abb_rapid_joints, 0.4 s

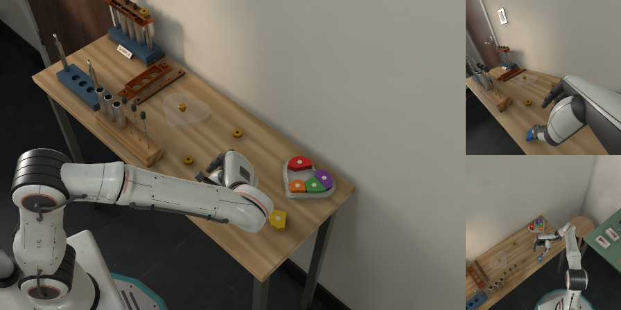R joints 25 8 108 23 100 -95, 500 32 875, -35 55 -76, 81 59 5, 30, tips 21 30 177, 22 103 179, 9 61 105, -14 57 94, -31 55 84. Torso joints 263. Base. Camera 180 -701 1968, 30 55 -78, 87 -49 -1
MoveAbsJ [24.9,8.3,107.6,23.3,100.0,-95.0], vmax, fine, tool0;
g_MoveTo 30.4;
Set_thumb [21.2,30.3,176.9];
Set_index [21.6,102.6,178.6];
Set_middle [8.9,61.3,105.2];
Set_ring [-13.7,56.7,94.2];
Set_little [-30.6,55.3,84.3];
Set_torso [263.4];
Set_base [0.0,0.0,0.0];

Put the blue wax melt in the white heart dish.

MoveAbsJ [17.5,20.2,92.7,0.1,124.6,-119.0], vmax, fine, tool0;
Set_thumb [21.3,30.2,176.9];
Set_index [21.4,102.3,178.5];
Set_middle [8.8,61.4,105.4];
Set_ring [-13.8,56.7,94.2];
Set_little [-30.4,55.2,84.2];
Set_base [-0.2,0.2,0.0];
